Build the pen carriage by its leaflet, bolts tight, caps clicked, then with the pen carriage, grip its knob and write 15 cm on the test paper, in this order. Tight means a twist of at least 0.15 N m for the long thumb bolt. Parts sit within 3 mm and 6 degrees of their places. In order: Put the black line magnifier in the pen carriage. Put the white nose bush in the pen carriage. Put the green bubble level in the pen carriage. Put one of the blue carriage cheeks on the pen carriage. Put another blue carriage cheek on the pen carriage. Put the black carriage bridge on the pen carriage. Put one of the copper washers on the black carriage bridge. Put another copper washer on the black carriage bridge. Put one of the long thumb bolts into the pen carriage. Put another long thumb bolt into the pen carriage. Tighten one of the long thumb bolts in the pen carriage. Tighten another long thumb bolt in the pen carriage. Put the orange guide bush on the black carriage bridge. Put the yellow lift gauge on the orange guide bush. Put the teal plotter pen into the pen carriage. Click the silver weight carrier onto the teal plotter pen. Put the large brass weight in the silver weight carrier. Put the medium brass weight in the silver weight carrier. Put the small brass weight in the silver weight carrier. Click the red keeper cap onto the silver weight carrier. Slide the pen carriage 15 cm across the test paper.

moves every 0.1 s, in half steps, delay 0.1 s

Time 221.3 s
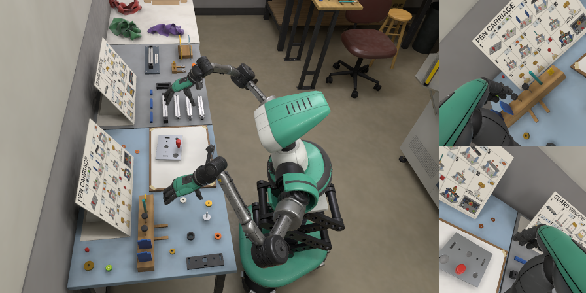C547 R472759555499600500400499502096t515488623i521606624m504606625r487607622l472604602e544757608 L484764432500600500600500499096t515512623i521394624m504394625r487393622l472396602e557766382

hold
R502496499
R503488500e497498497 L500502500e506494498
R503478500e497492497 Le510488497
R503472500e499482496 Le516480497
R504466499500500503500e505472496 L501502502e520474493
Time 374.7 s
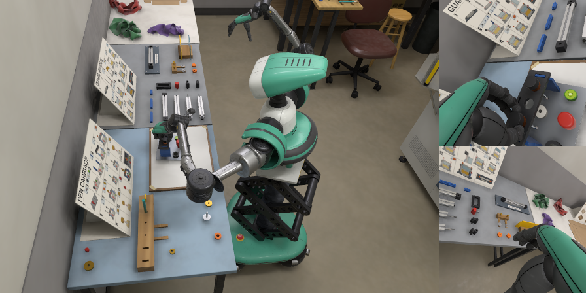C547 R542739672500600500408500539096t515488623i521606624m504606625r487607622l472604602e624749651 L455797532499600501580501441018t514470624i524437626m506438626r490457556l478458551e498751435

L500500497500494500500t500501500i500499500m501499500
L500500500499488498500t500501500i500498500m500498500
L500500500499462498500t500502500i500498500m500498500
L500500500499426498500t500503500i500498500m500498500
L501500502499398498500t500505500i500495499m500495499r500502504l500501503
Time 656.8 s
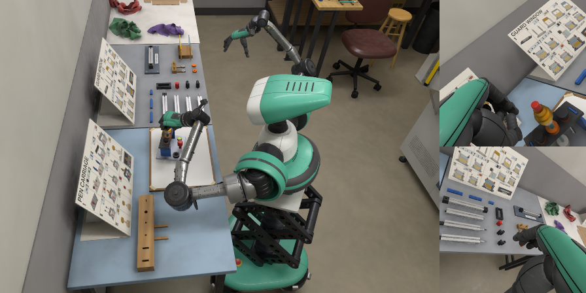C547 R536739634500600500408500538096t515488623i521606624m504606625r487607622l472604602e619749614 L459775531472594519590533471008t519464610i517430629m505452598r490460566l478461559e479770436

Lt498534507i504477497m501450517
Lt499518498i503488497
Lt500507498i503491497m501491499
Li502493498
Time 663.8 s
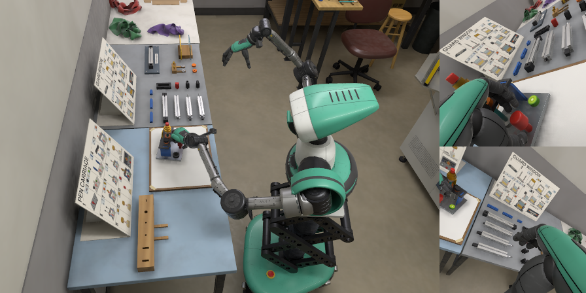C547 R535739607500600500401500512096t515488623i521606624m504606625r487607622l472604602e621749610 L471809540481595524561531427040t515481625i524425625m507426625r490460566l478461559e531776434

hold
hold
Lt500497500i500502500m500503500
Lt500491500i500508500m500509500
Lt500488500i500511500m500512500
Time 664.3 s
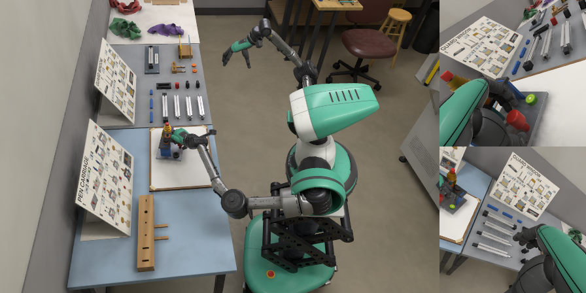C547 R535739607500600500401500512096t515488623i521606624m504606625r487607622l472604602e621749610 L471810540480595524561531427037t515479625i524427625m507428626r490460566l478461559e531777434

Lt500488500i500511500m500511500
Lt500499500i500505500m500506500
Lt500496499i500501500m500503499
Lt501488496i499504498m499506496r500500498l500499498
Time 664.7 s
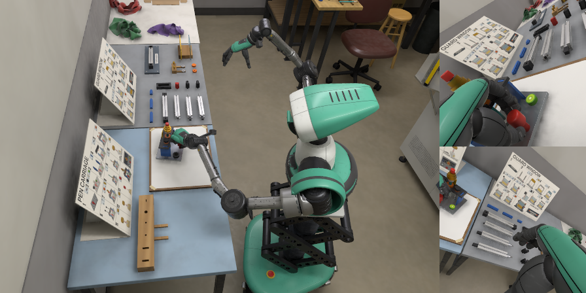C547 R535739607500600500401500512096t515488623i521606624m504606625r487607622l472604602e621749610 L471810540480595524561531427022t515473625i524436626m507437627r490460566l478461559e531777434

Lt502479493i498508497m499510495r500500497l501500497
Lt502477492i498509497m499511495r500500497l501499497
Li498510497r500500497l501499497
Lr500500497
Lt502479493r500500497l500500498
Lr500500497l500500498
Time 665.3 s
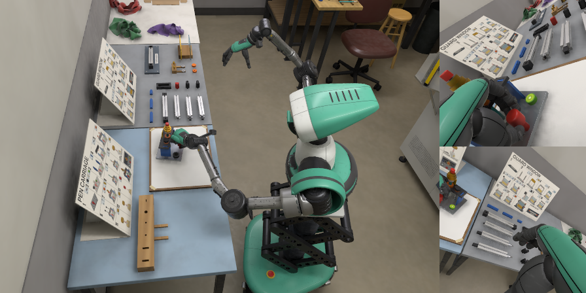C547 R535739607500600500401500512096t515488623i521606624m504606625r487607622l472604602e621749610 L471810540481595524561531427019t515470624i524436625m506437625r490460560l479460554e531777434

hold
Lr500499497l500499498
hold
L505498496e496494493
L509498492t501479493r500499499l500499499
L515498487500498500500
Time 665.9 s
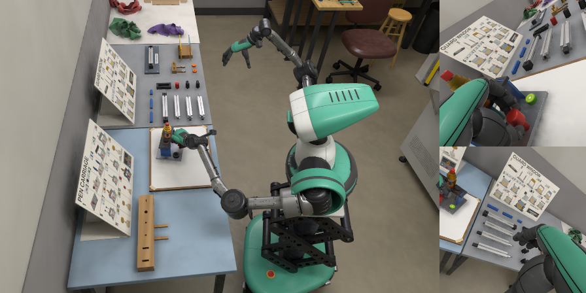C547 R535739607500600500401500512096t515488623i521606624m504606625r487607622l472604602e621749610 L471810540480595524561531427019t515470624i524436625m506437626r490459557l478459552e531776434

L523498481
L530498477500498500500t502481494i499511497m500512495r499499499
L532498476500498500500
L533498474500498500500
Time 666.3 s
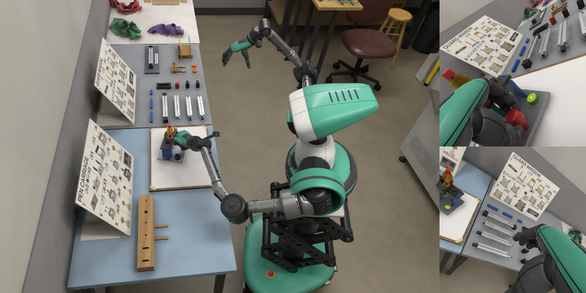C547 R535739607500600500401500512096t515488623i521606624m504606625r487607622l472604602e621749610 L475810536480595523562531428018t513469624i524436625m506436626r490458556l478458551e531777429

L533498474500498500500t504482494m500514494r500499500
L533498474
L533498474500498500500
L535498473t506482494i497511496
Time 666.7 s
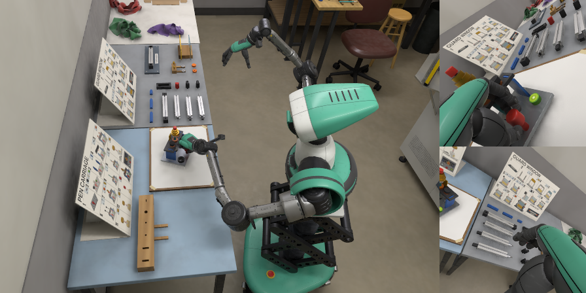C547 R535740607500600500401500512096t515488623i521606624m504606625r487607622l472604602e621749610 L481810532479595523562531428018t512468624i525436625m507435626r490457556l478458551e532780423

L535498473502496499500
L533498474t508482494m499515493
L533498474
L533498474499498498500e505500472
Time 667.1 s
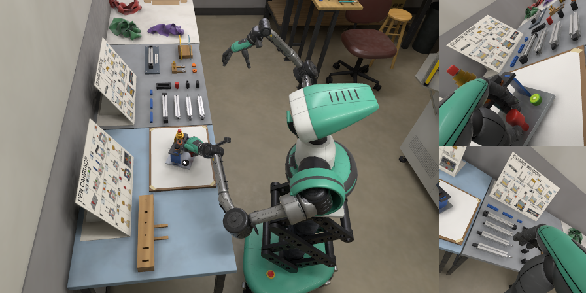C547 R535740607500600500401500512096t515488623i521606624m504606625r487607622l472604602e621749610 L487810527479595523564531430018t512469624i524436625m507435626r490457556l478458551e534782417

L532498473e505500472
L533498474500496500500e506502474
L533498474t509482494
L533498474
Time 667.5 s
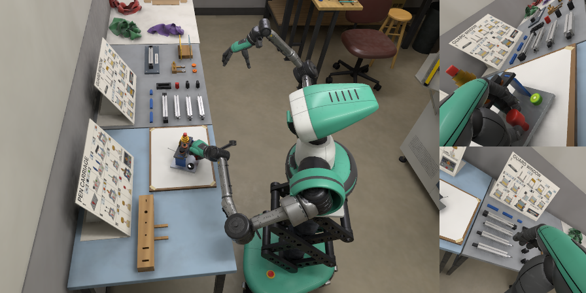C547 R535740607500600500401500512096t515488623i521606624m504606625r487607622l472604602e621749610 L494810522478595522565531431018t512469624i524436625m507435626r490457556l478458551e536783410

L531498474
L531498474500496500500
L532498476
L532498476
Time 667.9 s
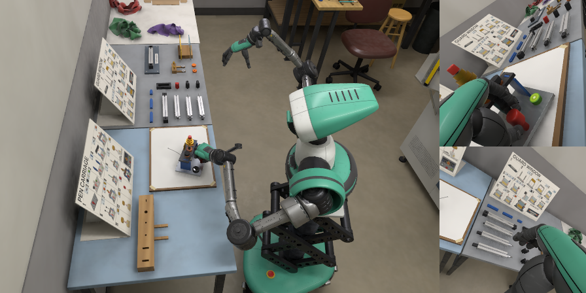C547 R535740607500600500401500512096t515488623i521606624m504606625r487607622l472604602e621749610 L499810518478595522566531431018t513469624i524436625m507435626r490457556l478458551e537783406

L527498477502498499500t509482494m499515493
L519498482
L514498488
hold
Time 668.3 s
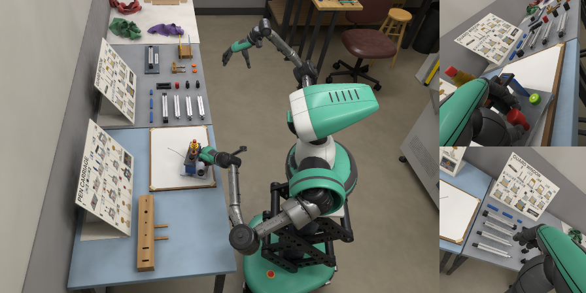C547 R535739607500600500401500512096t515488623i521606624m504606625r487607622l472604602e621749610 L503810514478595522567531432018t515469624i524435625m506436626r490457556l478458551e539784402

L506498498500498500500
hold
hold
hold
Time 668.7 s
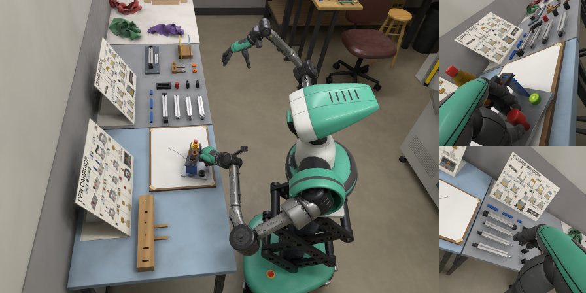C547 R535739607500600500401500512096t515488623i521606624m504606625r487607622l472604602e621749610 L504810513478595522567531433018t515469624i524435625m506437626r490457556l478458551e540785402

hold
L500498500500504500500
L498498501500506500500i497513496
L498498501500508500500
L498498501501508502500
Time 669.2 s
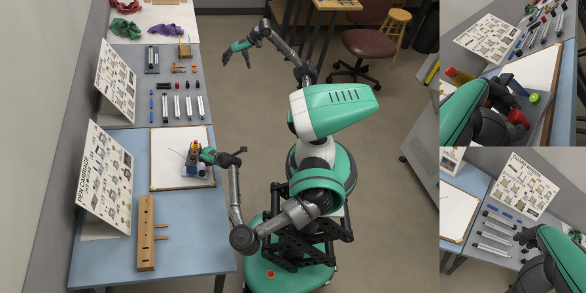C547 R535739607500600500401500512096t515488623i521606624m504606625r487607622l472604602e621749610 L504810513479595522566530431018t516469624i524435625m506438625r490457556l478458551e539784401

L498498501t505481494m500511495
hold
hold
L497498503t503480494
L496500501
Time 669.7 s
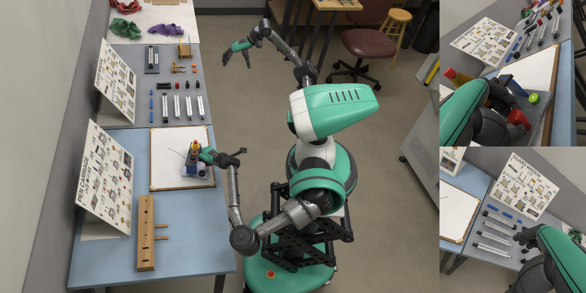C547 R535739607500600500401500512096t515488623i521606624m504606625r487607622l472604602e621749610 L503810513479595523563531428018t517470624i523435625m506439625r490457556l478458551e539783401

hold
L497500500
Lt502480494m500509496
hold
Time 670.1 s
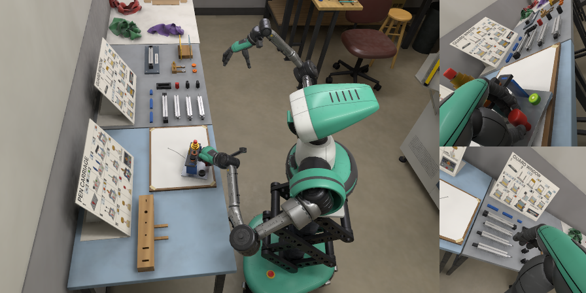C547 R535739607500600500401500512096t515488623i521606624m504606625r487607622l472604602e621749610 L503810514480595523563531428018t517471624i523436625m506440625r490457556l478458551e539783401

hold
L496500501t501480494
hold
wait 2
Lt500480493i499512496m499508496
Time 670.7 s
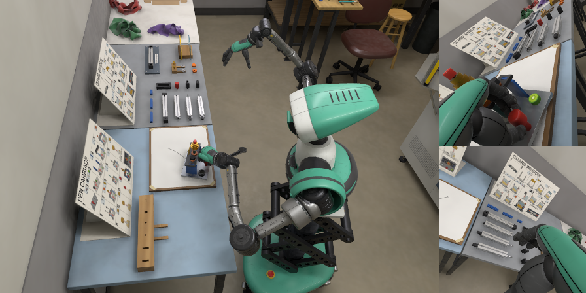C547 R535739607500600500401500512096t515488623i521606624m504606625r487607622l472604602e621749610 L503810514480595523563531428018t517471624i523436625m506440625r490457556l478458551e539783401

hold
hold
L496500501t499480494
hold
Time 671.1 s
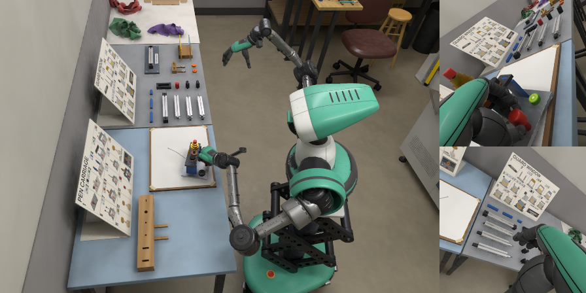C547 R535739607500600500401500512096t515488623i521606624m504606625r487607622l472604602e621749610 L503810514480595523563531429018t517471624i524436625m505440624r490457556l478458551e539783401

hold
hold
hold
Lt498480494
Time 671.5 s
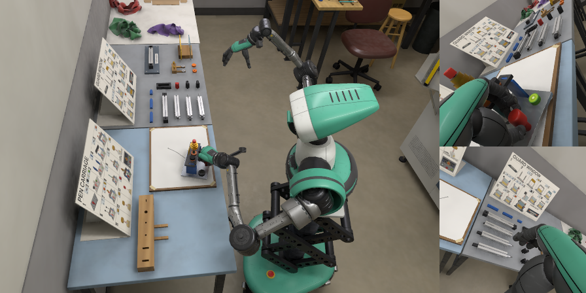C547 R535739607500600500401500512096t515488623i521606624m504606625r487607622l472604602e621749610 L503810514480595523563531429018t517471624i524436625m505440624r490457556l478458551e539783401

hold
L499500498
L500500497t499490497i499506498m500503498
Lt501500500i500501500m500501500
Lt500501500i500499500m500499500
Lt500502500i500499500m500499500
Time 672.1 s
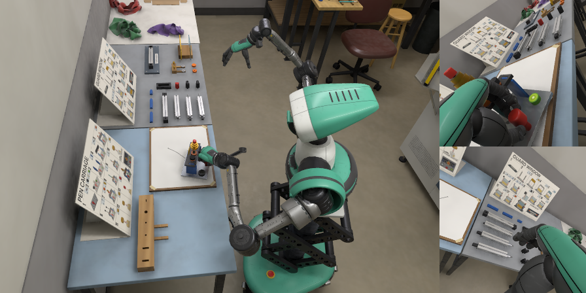C547 R535739607500600500401500512096t515488623i521606624m504606625r487607622l472604602e621749610 L503810514479595523563531429022t517473624i524433626m505438625r490457556l478458551e539783401

Lt500502500i500498500m500498500
Lt500503500i500498500m500497500
Lt499508500i499492500m500489500r500502503l501502502
Lm500489500r500503504l500501503
Lt499505500i499495500m501492500r500502507l501502506
Lt499502500i500499500m501495501
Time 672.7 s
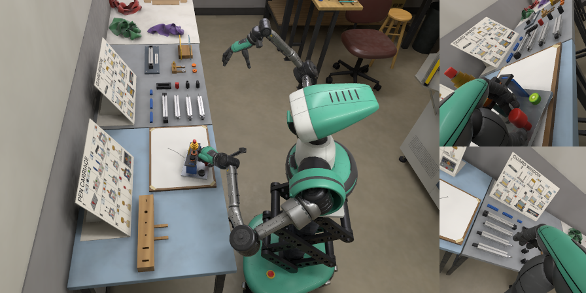C547 R535739607500600500401500512096t515488623i521606624m504606625r487607622l472604602e621749610 L503810513479595523563531429036t516479624i524427626m505430625r490459559l478460553e539784401

Lr500500504l500500503
Lt499500500m500497501r500500502l500500502
L502492499m500497500r500500502l500500502
L503476495m500497500
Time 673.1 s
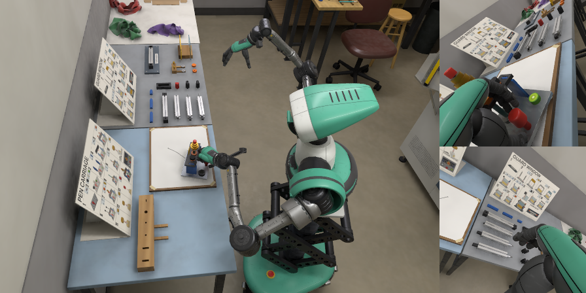C547 R535739607500600500401500512096t515488623i521606624m504606625r487607622l472604602e621749610 L503810513479595523563531429040t515481624i524426626m506427625r490460564l478460558e539784401

L508460491r500500501
L509450489m500501500e491472489
L509444489
L508438491
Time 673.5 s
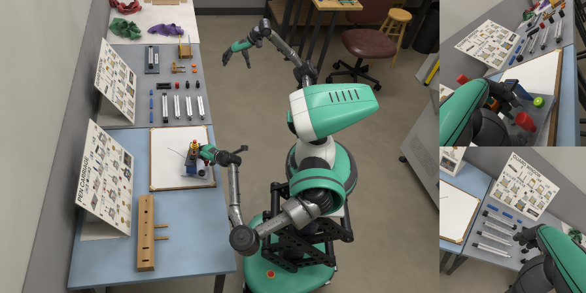C547 R535739607500600500401500512096t515488623i521606624m504606625r487607622l472604602e621749610 L504802512479595523563531429041t515481624i524426626m506425625r490460566l478461559e538779399

L506428492499500498500
L501412492496500495500
L498406491489498491500
L495412488480496483500
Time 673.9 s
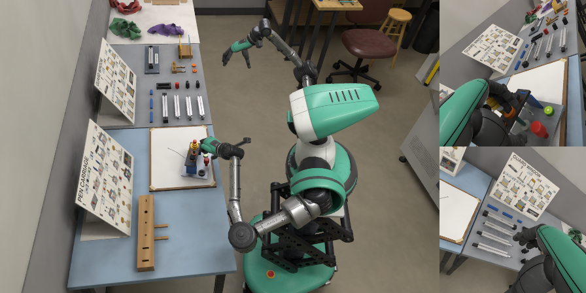C547 R535739607500600500401500512096t515488623i521606624m504606625r487607622l472604602e621749610 L505789510480595522563530429040t515481624i524426626m506425625r490460566l478461559e536774399

L494424484475494477500
L494432484475496477500e477432538
L496444485479496481500
L497458490484498487500
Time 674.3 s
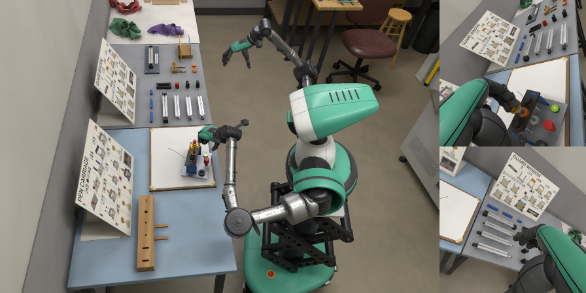C547 R535739607500600500401500512096t515488623i521606624m504606625r487607622l472604602e621748610 L505772506495600506568508428040t515481624i524426626m506425625r490460566l478461559e530758408

L499476493491498492500
hold
hold
hold
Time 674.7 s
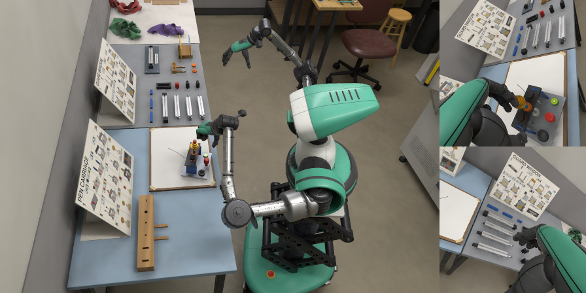C547 R535739607500600500401500512096t515488623i521606624m504606625r487607622l472604602e621749610 L505768505500600500570500428040t515481624i524426626m506425625r490460566l478461559e529756410

L501508502503502503500
L502518506507504505500
L504532507512508508500
L505544509516510513500
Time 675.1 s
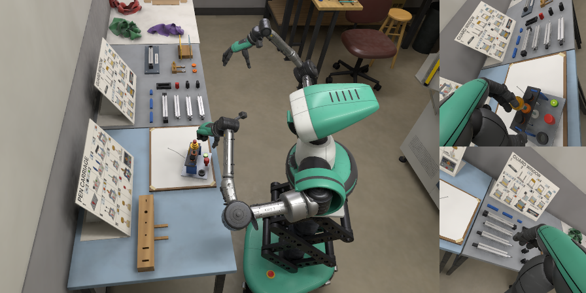C547 R535739607500600500401500512096t515488623i521606624m504606625r487607622l472604602e621748610 L505771506497600504567505426040t515481624i524426626m506425625r490460566l478461559e530759408

L506556510520512517500
L505562512524514519500
L505560512523514517500
L505554509520512514500
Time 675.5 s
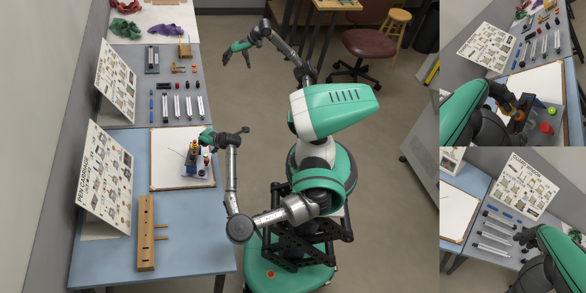C547 R535739607500600500401500512096t515488623i521606624m504606625r487607622l472604602e621749610 L505781509487598518560522423040t515481624i524426626m506425625r490460566l478461559e533767402

L504552507513508510500
L501558507
L498560507e510524497
L498558507e509520498
